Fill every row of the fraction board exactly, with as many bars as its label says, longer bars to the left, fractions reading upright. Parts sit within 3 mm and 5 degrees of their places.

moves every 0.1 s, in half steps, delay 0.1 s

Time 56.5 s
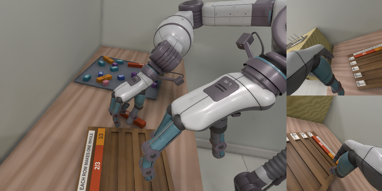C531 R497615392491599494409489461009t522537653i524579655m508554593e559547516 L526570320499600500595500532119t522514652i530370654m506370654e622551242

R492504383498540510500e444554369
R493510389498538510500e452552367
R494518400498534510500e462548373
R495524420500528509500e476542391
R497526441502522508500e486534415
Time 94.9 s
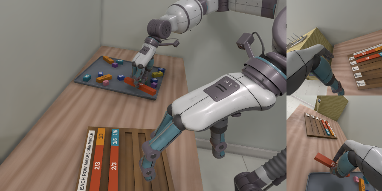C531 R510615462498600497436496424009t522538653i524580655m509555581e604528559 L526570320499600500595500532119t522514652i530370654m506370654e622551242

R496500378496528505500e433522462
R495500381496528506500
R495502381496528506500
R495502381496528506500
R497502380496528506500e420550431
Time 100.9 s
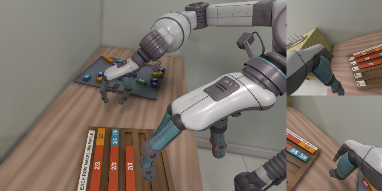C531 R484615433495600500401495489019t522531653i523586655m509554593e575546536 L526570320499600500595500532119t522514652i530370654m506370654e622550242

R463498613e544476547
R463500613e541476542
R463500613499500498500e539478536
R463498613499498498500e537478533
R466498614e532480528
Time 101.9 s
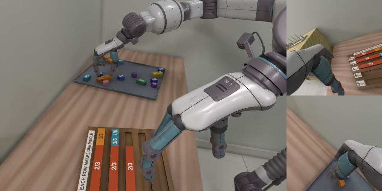C531 R467615490499600500401499487019t522531653i523586655m509554593e591537551 L526570320499600500595501532119t522514652i530370654m506370654e622550242

R470526596
R476528577500500500500e497500499
R480526557
R487518536
hold
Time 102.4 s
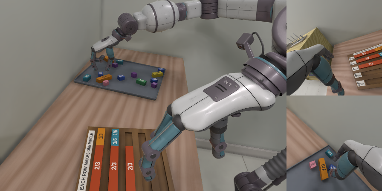C531 R460622510500600499401500486019t522531653i523586655m509554593e591538551 L526570320499600500595500532119t522514652i530370654m506370654e622551242

hold
hold
hold
R500512500
R500522500
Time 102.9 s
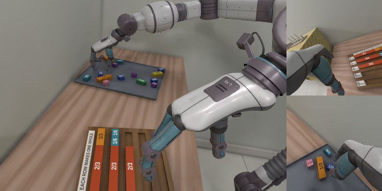C531 R460622511499600500401499486019t522531653i523586655m509554593e591538550 L526570320499600500595500532119t522514652i530370654m506370654e622550242

R502528499501500497500
R500522500t500501500i500498500
R500518500t500504500i500495500
R500512500i500495500
R500508500t499504500i500495500
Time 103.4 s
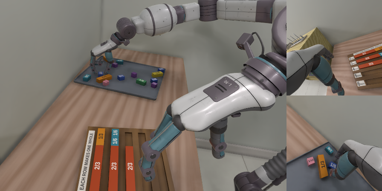C531 R460628511501600500401501486015t522533653i523583655m509554593e590540549 L526570320499600500595500532119t522514652i530370654m506370654e622551242

Rt499503500
R500502500t500501500i500497499
Rt501508498i502490497m500500497
Rt501514497i502485496m500499496
Rt501515496i502486496m500499496
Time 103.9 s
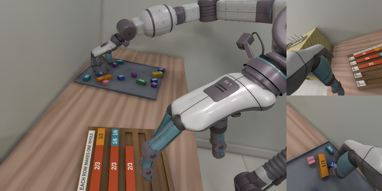C531 R460629511501600500401501486009t521537653i524577654m509554591e589540549 L526570320499600500595500532119t522514652i530370654m506370654e622551242

Rt502515496i502486496m500500496
R500492500t502512497i502488497m500500496
R500480500t502510498i502490498m500500496
R503462492t501508498i501491498m500500496
R509450478t501506498i501493498m500500496
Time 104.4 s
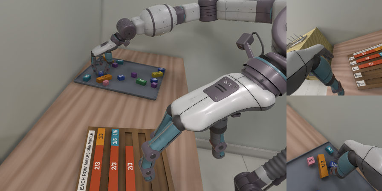C531 R460626511500600500401500486008t521537653i524577655m509554585e590539550 L526570320499600500595500532119t522514652i530370654m506370654e622551242

R516446456500502500500t501504499i500495499m500500496
R524452436t501503499i500497499m500501498
R531466415500502500500t501502500i500498500m500501500e502488504
R536484399500502500500i500499499m500501503e494496496
R538496391500502500500t500501500m500500504e489502492
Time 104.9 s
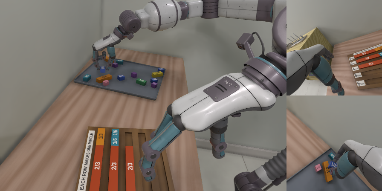C531 R465615497500600500401500488010t521536653i523578655m509555581e591536551 L526570320499600500595500532119t522514652i530370654m506370654e622551242

R539500388499502503500m500500504e486508489
R539502388t500503499i500497499m500500503
R539502388499502503500t501507499i501494499m500500501
R538500389499502503500t501510498i501490498m500500497
R540502390499502503500t501511497i502489497e471518474
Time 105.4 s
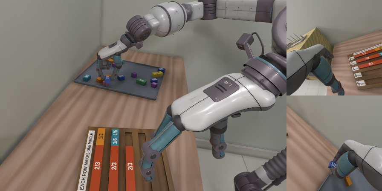C531 R475615469497600500401497490009t522537653i523578655m509555586e587540547 L526570320499600500595500532119t522514652i530370654m506370654e622551242

R540500390499502503500t501509497i502490497m500500496e467518470
R539498388499502503500t501506498i501493498m500500497e462520465
R542502389499502503500t500505499i500495499m500501497e462530461
R542502389500502504500t500506499e459530456
R542502389498502505500t501507499i501494499m500501498e458530452
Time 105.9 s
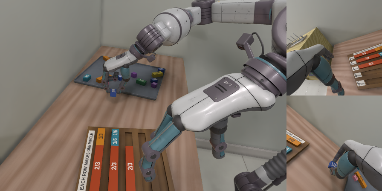C531 R485615441495600499401494491010t521536653i523577655m509555580e578546539 L526570320499600500595500532119t522514652i530370654m506370654e622550242

R539500388499502507500e454530445
R539500388499502507500t501505499i501494499e454534440
R539498388499502507500t501503499i501496499m500500501e452534432
R542504389499502507500t500502500i500497499m500499503e452538428
R542502389499502507500t500502500i500498499m500499505e454538423
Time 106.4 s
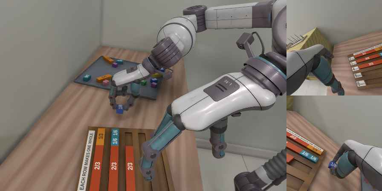C531 R495615413489599498401488494010t522536653i524578655m509556579e566554523 L526570320500600500595500532119t522514652i530370654m506370654e622551242

R538506395499502507500t500502500m500499506e457538421
R534514404499502507500t500501500i500499500m500499505e465538423
R530524422m499500504e475538434
R522522442500500504500m499500503e483530448
R514518466m500500503e491520469
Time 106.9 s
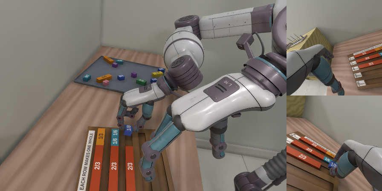C531 R504618390483599498402483495011t521535653i523578655m509554587e559563506 L526570320499600500595500532119t522514652i530370654m506370654e622550242

R506510486m500500503
R501502497
Ri500499500
Rt500501500m500500501
R498502501
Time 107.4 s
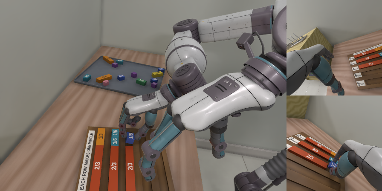C531 R505620387482598498402482495011t521535653i523579655m509554590e558564504 L526570320499600500595500532119t522514652i530370654m506370654e622551242

R498510501499498503500m500500501
R499518503
R501522502
R500518500
R499516498
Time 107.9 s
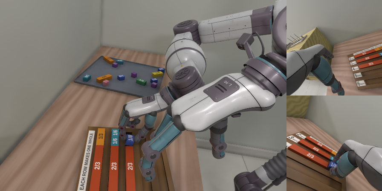C531 R505623387481598497402481494011t521535654i523578655m509554591e559566505 L526570320499600500595500532119t522514652i530370654m506370654e622551242

R499512498
R502508499
R505504497
hold
R503500496500500496500
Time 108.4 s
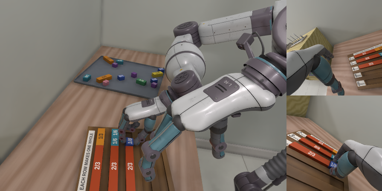C531 R505625387481598497402481494011t521535654i523578655m509554591e560567504 L526570320499600500595500532119t522514652i530370654m506370654e622551242

R496502497503500487500e490486494
R492504497503498479500
R490506498502498477500t500500499i500499500
R491506500501500479500t500499500i500501500
R493502499500500487500
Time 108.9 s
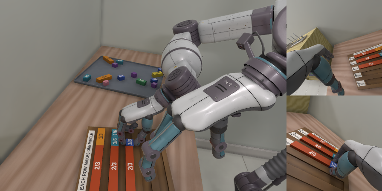C531 R505626386494600499400494493011t521535653i523579656m509554591e557565502 L526570320499600500595500532119t522514652i530370654m506370654e622550242

Rt500498501i500501500
R500500500i500502500
Rt500497500i499504500
Rt500496500i499505500
hold
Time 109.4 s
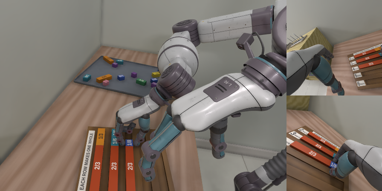C531 R504626386499600499400498493015t521532654i523582655m509554591e557564502 L526570320499600500595500532119t522514652i530370654m506370654e622550242

Rt501499500
R498498501t501501500i500502500
R498488501t500501500
R499472503i500503500
R498456514500494500500i500502500e497470520
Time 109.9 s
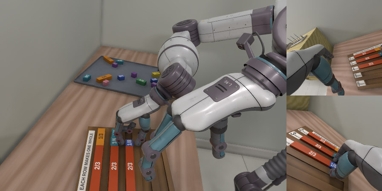C531 R504625386498600499400498493018t521531654i523584655m509554591e557563503 L526570320499600500595500532119t522514652i530370654m506370654e622550242

R496448531502484499500m500500501
R492454556500472500500t500499500i499501500
R491472574500464500500m500500501
R486488595500454500500t500499499m500500501e557450608
R485496607499448498500e565442610
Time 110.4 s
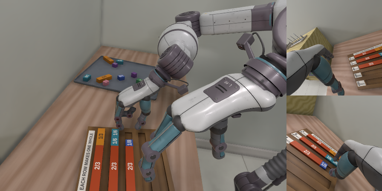C531 R503615398498600499404498474019t521530654i522586655m509554592e563553520 L526570320499600501595500532119t522514652i530370654m506370654e622550242

R483498612499444498500e570440606
R485502611499444498500e567446592
R485500607499448498500e559448576
R485500602499450498500e548446559
R485500598499452498500e542454546
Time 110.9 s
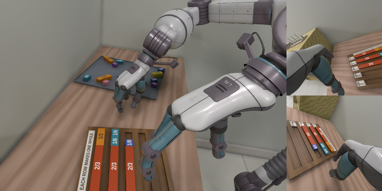C531 R499615424499600499425499433020t521530653i522586655m509554593e578539541 L526570320499600500595500532119t522514652i530370654m506370654e622551242

R484498596497454499500e536468535
R487502594499454498500e532484528
R486502595499452498500e525500519
R484500596501452497500e520510512
R485502602501448497500
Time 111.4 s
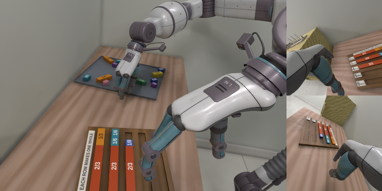C531 R495615448499600499458498409020t521530653i522586655m509554593e586536547 L526570320499600500595501532119t522514652i530370654m506370654e622550242

R485502607501446497500
R484498609499444498500
R485502611501444497500e485506488
R485502611502444499500e475502481
R485504611504444498500e469502475
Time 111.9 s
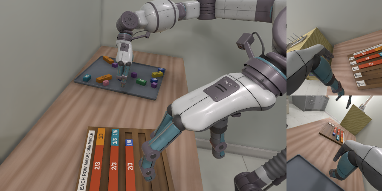C531 R491615475500600498503498400020t521530653i522586655m509554593e585538546 L526570320499600500595501532119t522514652i530370654m506370654e622551242

R484508609504444498500e464506469
R484518609504446498500e457508464
R486526599504450498500
R488530587506456499500
R491530565506466499500
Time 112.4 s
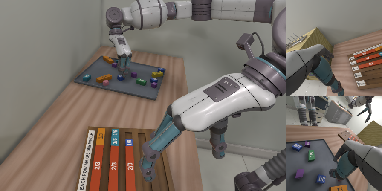C531 R488618501500600498547498412020t521530653i522586655m509554593e576540539 L526570320499600500595501532119t522514652i530370654m506370654e622550242

R494524546504476500500
R498514526504486498500
R500508509
hold
hold
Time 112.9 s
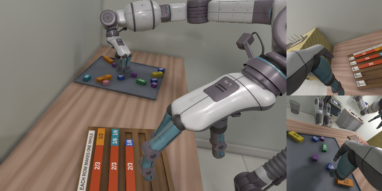C531 R486622509500600500559500420020t521530653i522586655m509554593e573542535 L526570320499600500595500532119t522514652i530370654m506370654e622550242

hold
R502510499
R503520501
R503528501
R498524501501502502500t500501500i500496499
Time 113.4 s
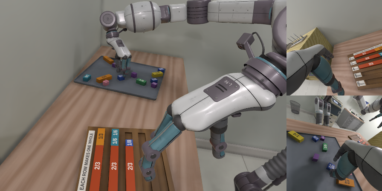C531 R487625509501600500559500420020t521530653i522586655m509554593e573543534 L526570320499600500595500532119t522514652i530370654m506370654e622550242

R497518499t500504500i501493499
R500510500i501494500
R502506499t500504500i500496500
R500504500t500503500i500498500
Rt500503500
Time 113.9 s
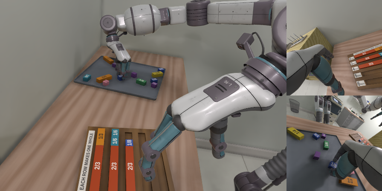C531 R487628509500600501559501419012t521534653i523580655m509554593e573545534 L526570320499600500595500532119t522514652i530370654m506370654e622550242

R500502500t500501500i500497500
Rt501508498i502490497m500500497
Rt501514496i502484495m500499496
Ri502487496m500500496
R500492500t501512497i502489497m500500496
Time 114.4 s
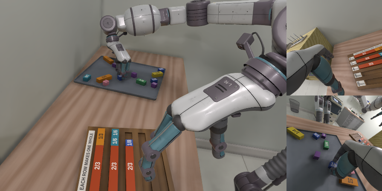C531 R487629509500600501559501419008t521537653i524576654m509554590e573545534 L526570320499600500595500532119t522514652i530370654m506370654e622550242

R500480500t501510497m500500496e498484505
R501462493500504500500i501490497m500500496
R504448478500512500500t501509498m500500496
R507446456500522500500i501491498m500500496
R509452435499534498500m500500496
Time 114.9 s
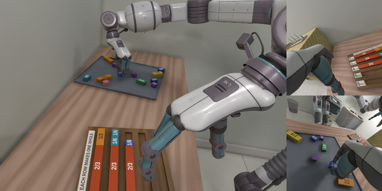C531 R487621506500600501554501416009t521536652i524577654m509554583e575540538 L526570320499600500595500532119t522514652i530370654m506370654e622551242

R513468415499546498500
R516484400497554499500t501507499i501492498m500501498e541490537
R518496390496558500500t501505499i501494498e542490535
R517498388494560501500t501504499i501495499m500501499e539492532
R518500385494560501500t501503499i500497499m500501500e536496527
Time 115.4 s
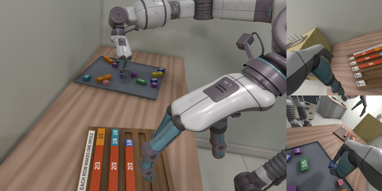C531 R491615483501600501515501401010t521536653i524577654m509555579e584538546 L526570320499600500595500532119t522514652i530370654m506370654e622550242

R519502387494560501500i500498499m500500502e530496523
R516498386493560504500t501503499m500500503e525492519
R516502391493560504500t501505499i501496499e515492512
R516500395493556504500t501508498i501492498
R516502404493552504500t501513497i502487497m500500499
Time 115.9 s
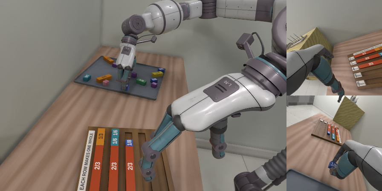C531 R495615456500600497465497406010t522536653i524578654m509555582e588536549 L526570320499600500595500532119t522514652i530370654m506370654e622551242

R514500412494546505500m500500498
R513500415494544505500e493524490
R514500414494544505500t501509498i501490497m500500498e491550482
R516504413495546507500t501506499i501493498e492574475
R514502410496550509500t501504499i501495498e485586463
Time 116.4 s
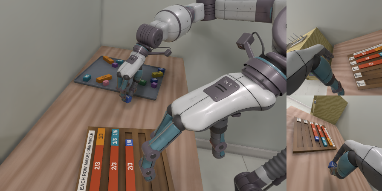C531 R499615434496600494431492428009t522537653i524577655m509555579e586544546 L526570320499600500595500532119t522514652i530370654m506370654e622550242

R514502401496552509500t501503499i501497499
R515502393496556509500t501503500m500500502
R517502388497558511500t501506499i500495499
R517508393497556513500t501509498i501492498m500500501
R515516402497552513500m500500499e450590389
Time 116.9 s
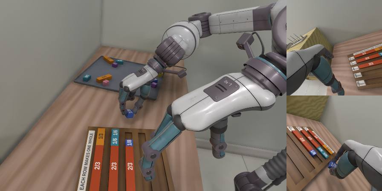C531 R502615409486599494407485466010t522536653i524577655m509555581e576566527 L526570320499600500595500532119t522514652i530370654m506370654e622550242

R513524424498542510500t501507499i501493499e461572401
R510524445502530508500t500505499
R505518470503516505500i500494499
Rt500503499i500496499
Rt500502499i500497499m500500502
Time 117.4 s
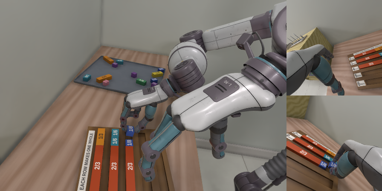C531 R504620394479598497403478492010t522536653i523577655m509555579e570578511 L526570320499600500595500532119t522514652i530370654m506370654e622550242

Rt500502500i500498499m500500504
R500500500t500501500i500499499m500499505
R500504500500502500500m500499505
R498512501500504500500i500499500m500500505
R499518503498504501500t501504499i501497499
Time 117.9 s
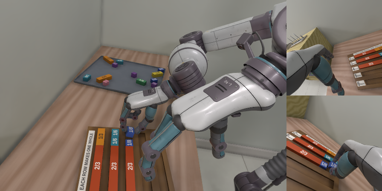C531 R504620394478598498403478493011t522535653i523578655m509554585e570579511 L526570320499600500595500532119t522514652i530370654m506370654e622551242

R498520501t501506499i501495499m500500499
R498518501t501505499m500500497
R500514500t501506499i501494499m500500496
R502510499t500505499i500494499m500500496
R503506496t500504499i500496499m500501497
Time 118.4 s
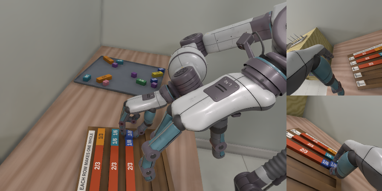C531 R504624394478597497403478494009t522536653i524577655m509555584e572581510 L526570320499600500595500532119t522514652i530370654m506370654e622551242

R504504495t500503499i500497499m500500499
R504502495501500497500t500502499i500498499m500500501
R501502497501500493500t500501500m500499503
R495504498502500486500t500503500m500500504
R492506497503500479500t500502500i500498500m500500501e483484489
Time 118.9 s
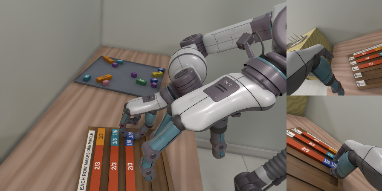C531 R505625394481598498402481494010t522535653i523578655m509554584e571581509 L526570320499600500595500532119t522514652i530370654m506370654e622550242

R490504498502500477500t500501500i500499500m500500498
R490504498502500481500t500499500i500500499
R496504500501500488500t500499500i500501500m500500498
Rt501498500
Ri500501500
